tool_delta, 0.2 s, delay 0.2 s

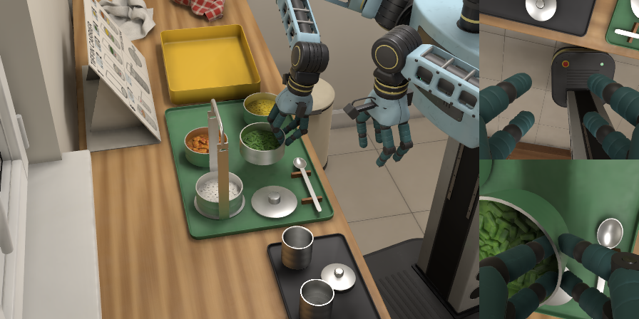R 104 1038 1306, -23 97 -5, 95 24 22, 0, tips 18 -6 131, 19 6 130, -19 6 130, -19 -7 130. L 270 846 1026, 0 100 0, -41 0 91, 43, tips 19 30 131, 19 -30 131, -19 -30 131, -19 30 131. Base. Camera 1151, 0 65 76, 100 0 0

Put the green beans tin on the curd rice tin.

R424454514500496496500t501524485i500468476m500467475r500533475 L501499501500500500501t500500500i500500500m500500500r500500500 B500500500
